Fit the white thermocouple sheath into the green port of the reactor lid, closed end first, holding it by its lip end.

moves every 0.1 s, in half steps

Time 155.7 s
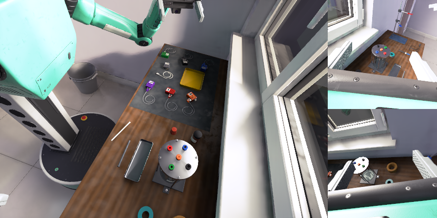C553 R461557242594534501496512401110e376623225 L520553376513521403401502488110e482618470

R498498503 L498498503500500500494
L490510496501504498500
L479528489503508499484
L466550479507512500500
L456570472508518498478
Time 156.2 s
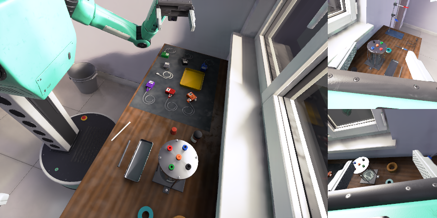C553 R461557242594534501496512401110e376623225 L515561373506524403400503495086e480621470

L448582470511520497500
L448586470511520497491
L448588470511520497500e470542491
L450588471508518498491e467544489
L451586472508518498500e468540491
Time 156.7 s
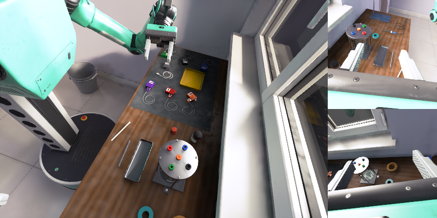C553 R461557242594534501496512401110e376623225 L501586363489533406401504513067e472633468

L453588473510518499492e469536493
L455590474510516499500
L457590475508516498491
L457590475509518496500
L457590475509518496491
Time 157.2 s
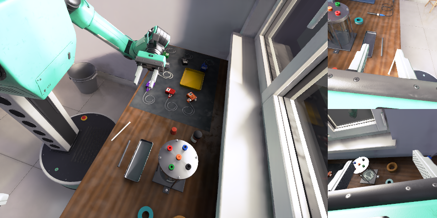C553 R460557242594534501496512401110e376623225 L489611356475541412405504530042e463642466

L458590476510516499500
L460592477510516499495e474526486
L463592477508518498500
L464592478509518496500
L466594479511518497500
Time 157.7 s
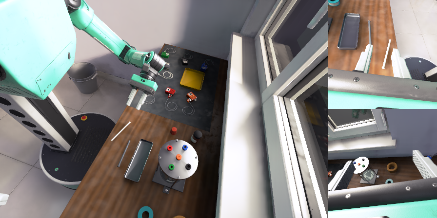C553 R461557242594534501496512401110e376623225 L479636349462549422411503545036e457648463

L467594477511520497500
L474582481508518498500
L482562487508514498500
L490538494506508499500
hold
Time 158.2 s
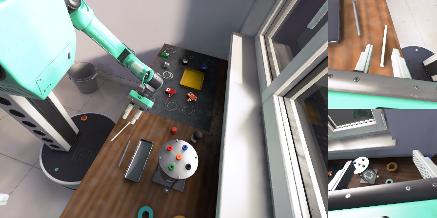C553 R461557242594534501496512401110e376623225 L474654344453554431417500556036e455650459

hold
L499498502
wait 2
L498496503
Le496504495
hold
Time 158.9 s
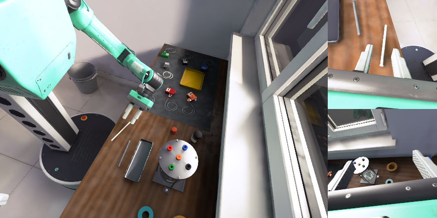C553 R461557242594534501496512401110e376623225 L474654344453554431417500556036e455651459

hold
L499498502500500500496
L497502501
L496506502500500500495
L496508502
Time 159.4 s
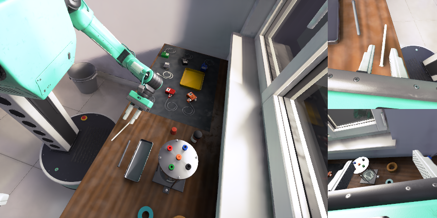C553 R461557242594534501496512401110e376623225 L473654344453554431417500556029e454651458

L496508502500500500497
L494510501
L494510501500500500497
L496510500
L497508501
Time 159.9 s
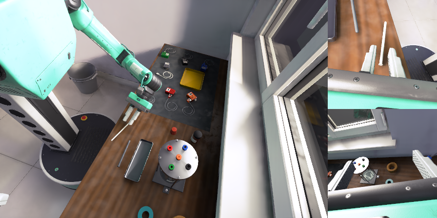C553 R461557242594534501496512401110e376623225 L473657344453554431417500556023e453652459

L496508502
L496510502
L497510501
L499508502498502499497
L499508502
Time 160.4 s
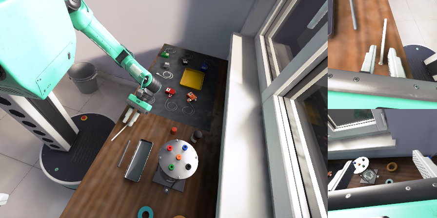C553 R461557242594534501496512401110e376623225 L472660344452554431418500557021e452653459

L499510502
L499510502
L499508502
L499498502
hold
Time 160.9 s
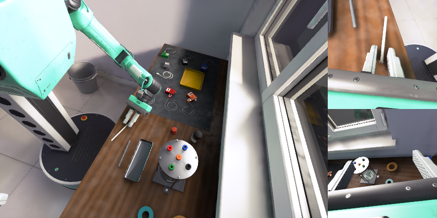C553 R460557242594534501496512401110e376623225 L472662344452554431418500557020e452653459

hold
hold
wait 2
L499498502500500500480
hold
hold
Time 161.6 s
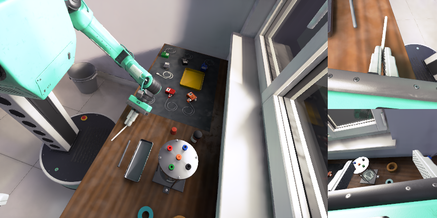C553 R461557242594534501496512401110e376623225 L472662344452554431418500557005e452653459

hold
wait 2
L498488503500504493500
L498476503501510487500
L502460501501516479500
L504450498500522474500
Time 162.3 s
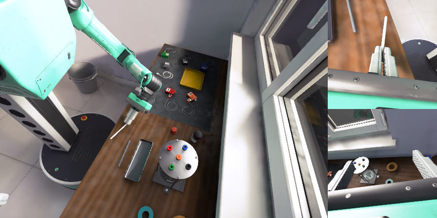C553 R460557242594534501496512401110e376623225 L472657344453559434422507562005e456650458

L505446496502524471500
L507444493502524471500
L509444489499524471500
L510444488499524471500
L513444487501522472500
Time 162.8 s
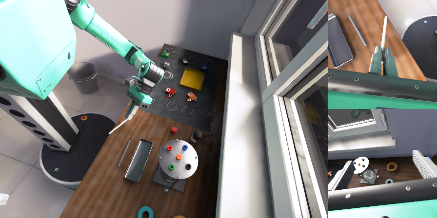C553 R461557242594534501496512401110e376623225 L475642341457572445443526578005e471640451

L515444483501524472500e549458455
L517444480499524471500
L519444477499522471500
L521446478500522469500
L522446476502524471500
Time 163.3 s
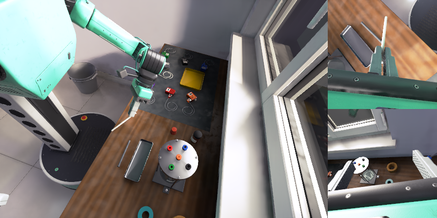C553 R461557242594534501496512401110e376623225 L480629336466582453467536587005e484627440

L521448473501524472500
L522448472499522471500
L524450470500522469500
L525452471500524469500e526446455
L526452469499524471500
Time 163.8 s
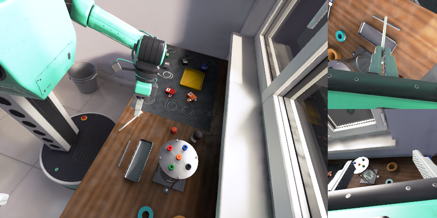C553 R461557242594534501496512401110e376623225 L488614327482590461502540592005e494611428

L526454469499522471500
L526456469500522469500
L526458469501522472500
L527460468501524472500
L527464468500524469500
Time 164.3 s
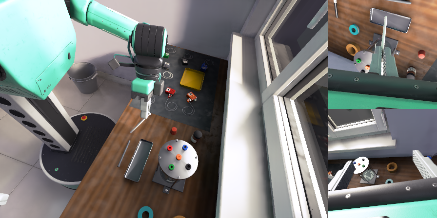C553 R461557242594534501496512401110e376623225 L496603318498593464532535588005e499596419

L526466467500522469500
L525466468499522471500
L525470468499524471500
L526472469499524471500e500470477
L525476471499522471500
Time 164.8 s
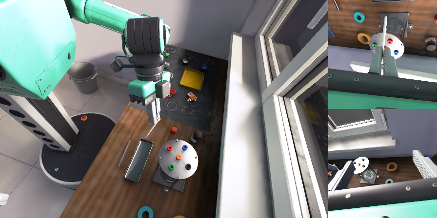C553 R461557242594534501496512401110e376623225 L504595309516591463559522578005e500584412

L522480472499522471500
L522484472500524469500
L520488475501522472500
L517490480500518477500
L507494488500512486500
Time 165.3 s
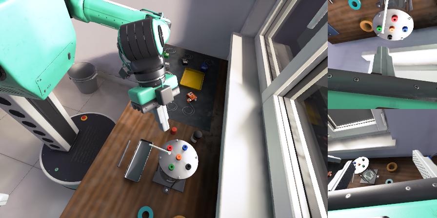C553 R461557242594534501496512401110e376623225 L510592301530586459577504564000e500578410

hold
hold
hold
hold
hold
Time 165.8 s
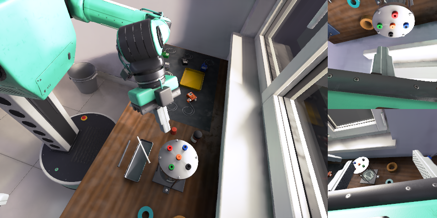C553 R461557242594534501496512401110e376623225 L510592300531585458578502562000e500578410

hold
hold
hold
L490516512497500501510
L483536523497502501514
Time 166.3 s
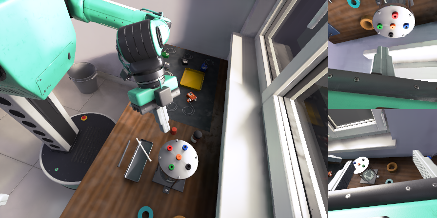C553 R460557242594534501496512401110e376623225 L509593301531585457578503562000e500579411

L478562531494502501500
L472580534492502502509e497570546
L469592530491504504500e492578547
L472594522492504505503e487574539
L477596514493502503500e483572534
